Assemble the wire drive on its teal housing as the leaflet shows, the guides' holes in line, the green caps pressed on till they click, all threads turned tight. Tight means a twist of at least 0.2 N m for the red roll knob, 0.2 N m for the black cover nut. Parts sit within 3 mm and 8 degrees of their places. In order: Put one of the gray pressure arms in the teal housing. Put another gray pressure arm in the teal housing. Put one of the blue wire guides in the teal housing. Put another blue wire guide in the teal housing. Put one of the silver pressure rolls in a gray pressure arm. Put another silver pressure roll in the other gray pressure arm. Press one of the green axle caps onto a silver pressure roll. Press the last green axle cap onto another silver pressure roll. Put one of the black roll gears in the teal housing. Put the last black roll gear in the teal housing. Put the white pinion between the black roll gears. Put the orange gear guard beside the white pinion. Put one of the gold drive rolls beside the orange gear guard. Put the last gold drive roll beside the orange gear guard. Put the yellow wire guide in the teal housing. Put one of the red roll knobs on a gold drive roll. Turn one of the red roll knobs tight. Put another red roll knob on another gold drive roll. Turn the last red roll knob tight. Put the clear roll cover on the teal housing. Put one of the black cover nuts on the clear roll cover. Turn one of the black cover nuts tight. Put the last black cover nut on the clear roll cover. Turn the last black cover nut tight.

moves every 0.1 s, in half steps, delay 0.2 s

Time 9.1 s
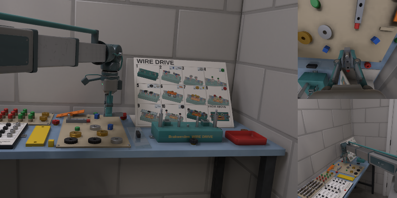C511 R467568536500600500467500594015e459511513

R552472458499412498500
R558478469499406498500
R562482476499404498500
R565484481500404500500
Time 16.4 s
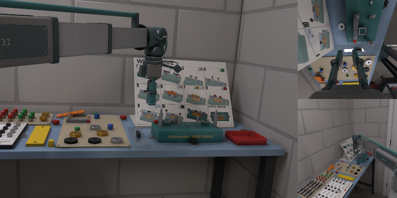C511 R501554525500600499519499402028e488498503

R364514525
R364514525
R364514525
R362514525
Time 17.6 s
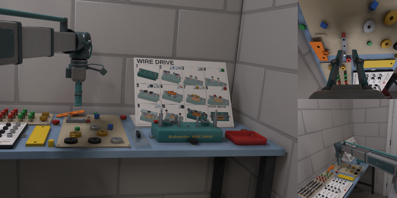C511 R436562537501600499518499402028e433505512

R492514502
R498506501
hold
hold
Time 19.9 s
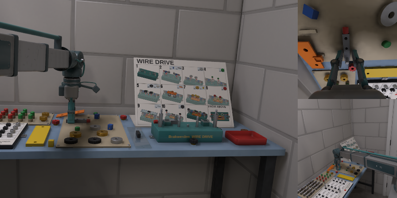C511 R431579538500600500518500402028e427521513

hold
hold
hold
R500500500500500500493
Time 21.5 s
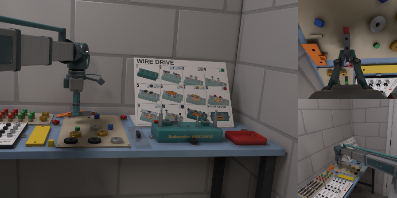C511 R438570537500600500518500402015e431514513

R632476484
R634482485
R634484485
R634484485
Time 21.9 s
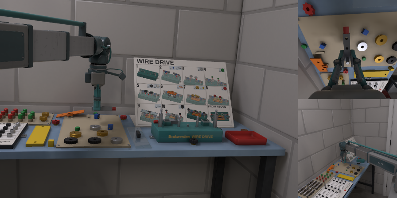C511 R462564534500600500518500402015e454507510

R633484483
R633482483
R633482483
R633482486
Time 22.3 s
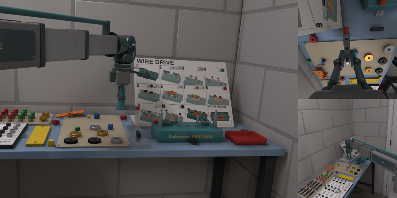C511 R485561531500600500518500402015e474505508

R632484484
R633484483
R633484483
R634484485
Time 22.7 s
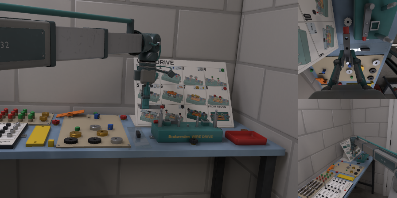C511 R504559529500600500518500402015e489503507

R634486485
R634490485
R632496484
R618512485
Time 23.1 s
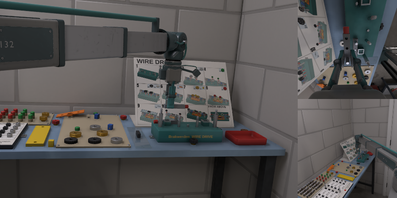C511 R530556526500600500518500402015e515500506

R599530487
R567542491
R536542495
R512528500
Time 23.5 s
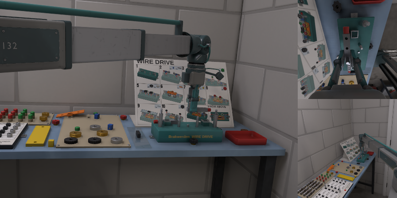C511 R547559524500600500518500402015e529502504

R502514499
hold
R500502500
hold
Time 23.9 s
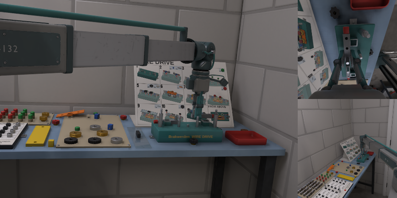C511 R550563523500600500518500402015e533507504

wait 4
R498502501
R499506503
R499510503
R499514503
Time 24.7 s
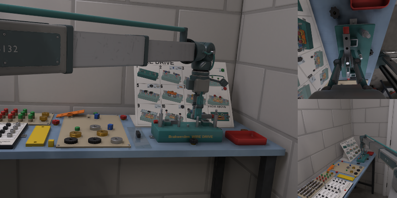C511 R550564523500600500518500402015e533507504

R498514501
R500514500
R500514500
R500514500
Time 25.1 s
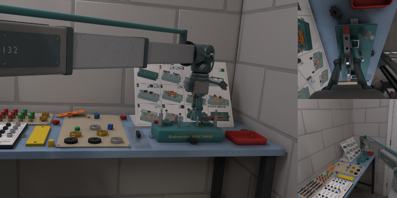C511 R550566524500600500518500402015e533509505

R500514500
R500512500
R500510500
R500506500
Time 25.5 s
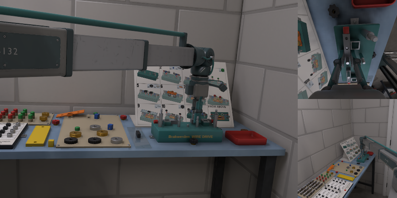C511 R550569524500600500518500402015e533511505

hold
hold
R500502500500500500510
R500502500500500500507
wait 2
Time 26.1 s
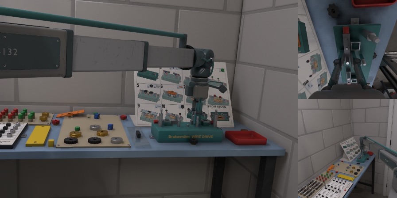C511 R550570524500600500518500402015e533512505

hold
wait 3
R500482500
R497462499500500500505
R484434500500506500500
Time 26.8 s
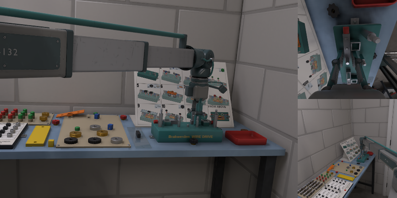C511 R550570524500600500518500402023e533512505

R465418499500512500500
R432424498500518500500
R403440496500520500500
R380468496500522500500
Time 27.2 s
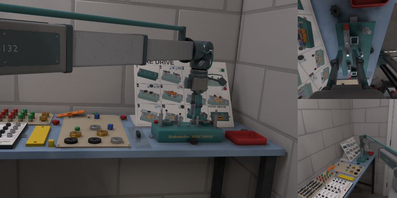C511 R546559524501600500514500401028e529501504

R371488496500522500500
R368502496500522500500
R366508497501520502500
R366510497501520502500
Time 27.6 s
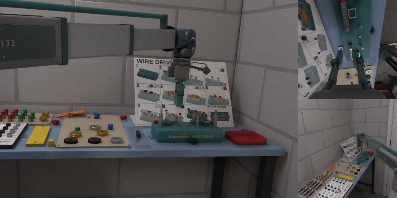C511 R526553523501600500501500400028e509498503

R366512497499522503500
R366512497498522501500
R366514497498522501500
R369518497500520500500
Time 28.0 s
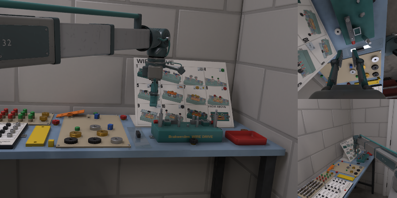C511 R506555523501600500490501400028e493499501

R373526497501520502500
R388538498501520502500
R408550498501518502500
R441552497500512500500
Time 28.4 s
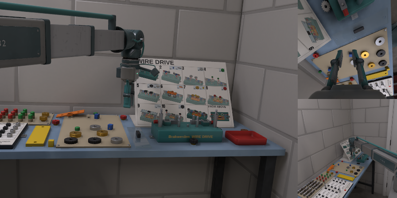C511 R481558522500600500476500403028e469503499

R469546499
R488530500
R496518500
hold
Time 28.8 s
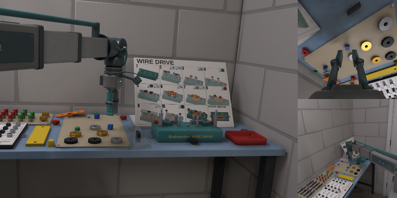C511 R472566522501600500470500405028e462509499

hold
hold
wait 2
R500514500
R500528500
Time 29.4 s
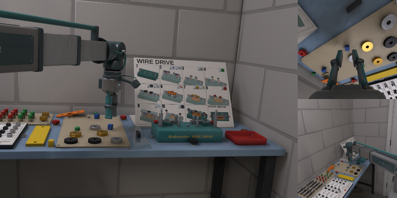C511 R471568522500600500470500405028e461511499

R500538500
R500538500
R500532500
R500528500
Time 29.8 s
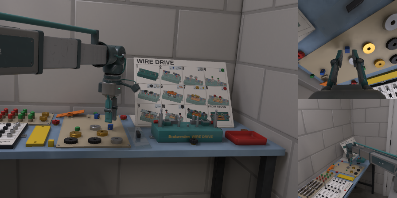C511 R471573522500600500470500405028e461515499

R500522500
R500518500
hold
hold
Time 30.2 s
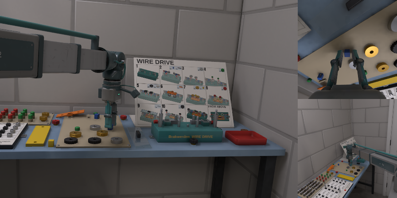C511 R471577522500600500470500405028e461518499

hold
R500500500500500500483
hold
hold
hold
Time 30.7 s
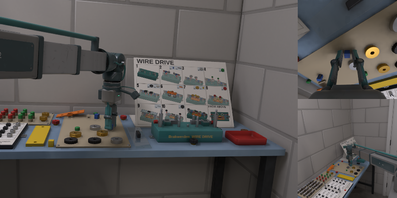C511 R471578522500600500470500405021e461519499

hold
hold
R500500500500500500494
hold
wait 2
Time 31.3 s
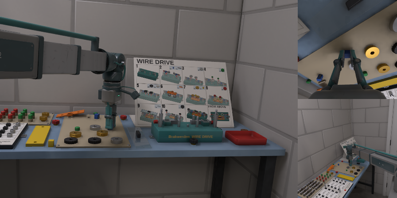C511 R471578522500600500470500405015e461519499

hold
R502482499500502500500
R506460499500508500500
R521428497502518499500
R540410493502530499500
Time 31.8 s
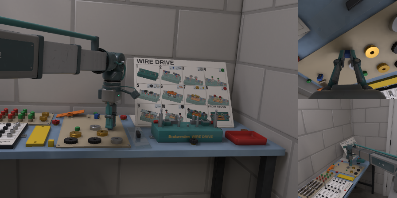C511 R471577522500600500469500405015e462519499

R561396490503538498500
R578394487504544500500
R590396485504546500500
R598400482504546500500
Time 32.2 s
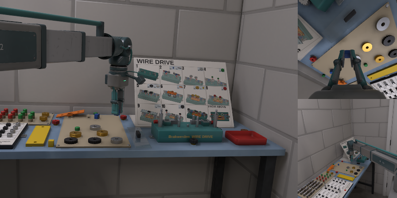C511 R478562521501600502453502412015e466507497

R602404480503546498500
R603406482503546498500
R603408482503546498500
R606418483506546499500
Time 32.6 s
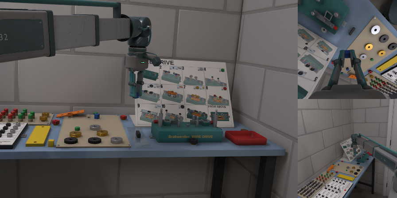C511 R495544518502600504431504428015e480492494

R606462480506546499500
R601514483506546499500
R578572487504544500500
R553608492504544500500
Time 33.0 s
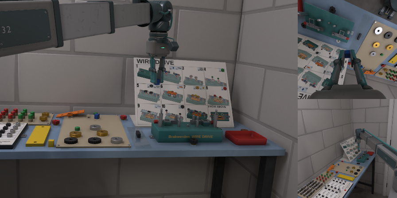C511 R515534514504600507412507452015e498481490

R528622496504542500500
R512618497506538499500
R503594498504528500500
R502566499
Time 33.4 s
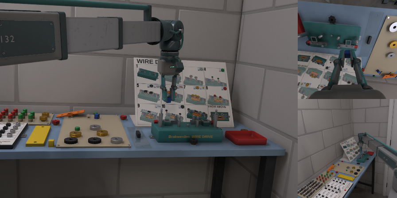C511 R522550513506600508404507473015e504493489

R500536500
R500518500
hold
hold
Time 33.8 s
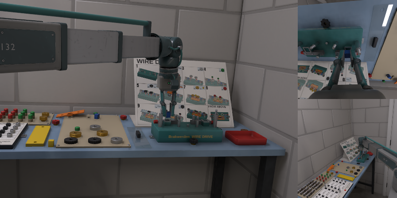C511 R522562513506599509402508483015e504505488

R500500500
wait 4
R500502500
R500506500
R499508498
R499510498
R499510498
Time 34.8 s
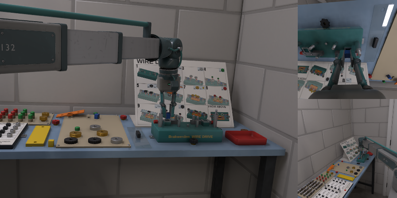C511 R522562513506599509402508482015e504506488

hold
R499504498
R496502498
R496504498498500501500
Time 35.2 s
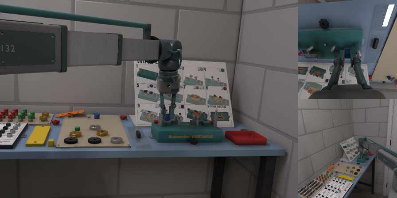C511 R522564513506599509402508482015e503507488

R497506499493500504500
R500506500489500509500
R501508502484500512500
R503508501485500511500
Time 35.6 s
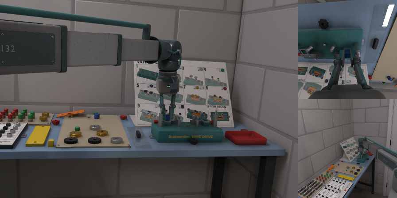C511 R522564513506599508402508482015e503507488

hold
R500502500
hold
hold
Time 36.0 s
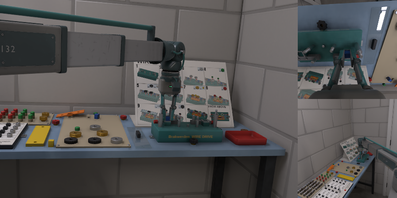C511 R522565513500600500402500482015e507508493

R500502500500500500510
R500502500500500500507
hold
hold
hold
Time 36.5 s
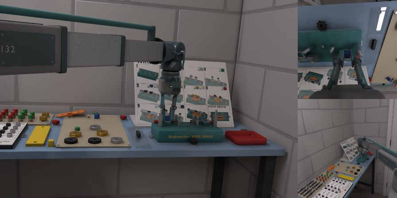C511 R522565513500600500402500482023e507508493

hold
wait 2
R500482500
R500462500500502500505
R497430502500508500500
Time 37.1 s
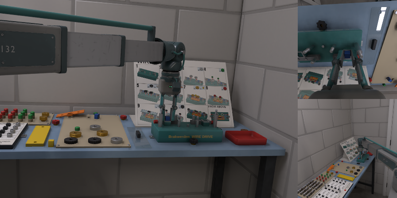C511 R522565513500600500402500482023e507508493

R490408506500514500500
R472396519500520500500
R452400533500522500500
R427430549500524500500
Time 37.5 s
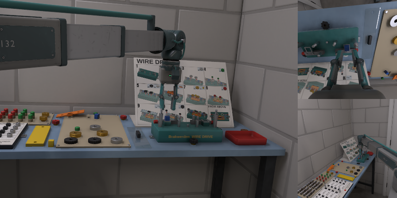C511 R521553514500600500401500487027e506500493

R406464561500524500500
R394502568500524500500
R391524570500522500500
R392538569501524502500
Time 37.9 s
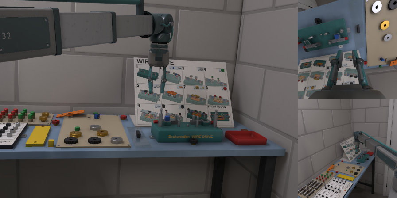C511 R509542522501600500400501501028e497488500

R395542570501524502500
R395544570501524502500
R394542568500524500500
R392542569500524500500
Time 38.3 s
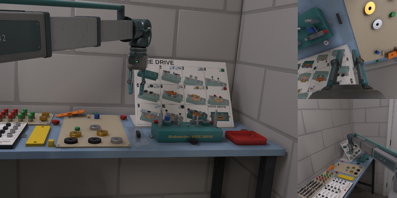C511 R490548534500600500401500515027e481492510

R394542568501524502500
R394546568501522502500
R397546566501522502500
R404548562500522500500
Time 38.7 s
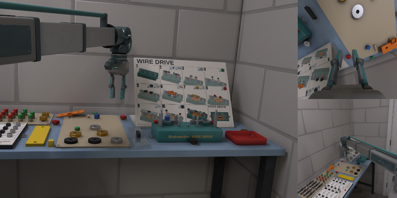C511 R470556547500600500405500531027e462500524

R418550554500520500500
R443546538
R466538522501506502500
R486526508
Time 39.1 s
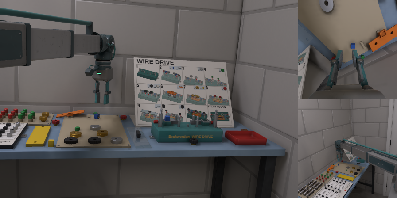C511 R456564556500600500409501541028e451506531

R495514503
hold
R500502500
hold
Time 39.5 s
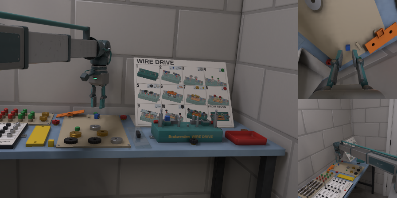C511 R453568558500600500409500542028e447511534

hold
hold
R500514500
R498526501
R498538501
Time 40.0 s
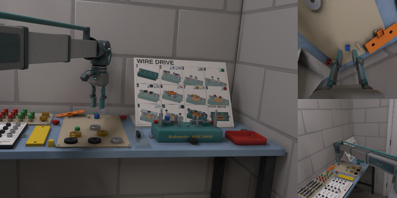C511 R453568558500600500409500542028e448511534

R498536501
R499534498
R500528500
R500522500
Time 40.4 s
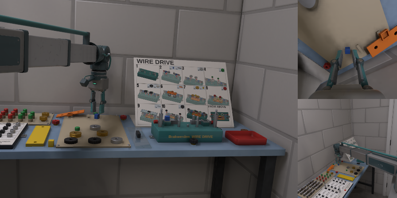C511 R453574558500600500409500542027e447515534

R500516500
R500510500
hold
hold
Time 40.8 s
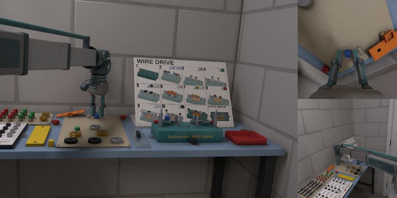C511 R453578558500600500409500542028e447519534

R500500500500498500483
hold
hold
hold
hold
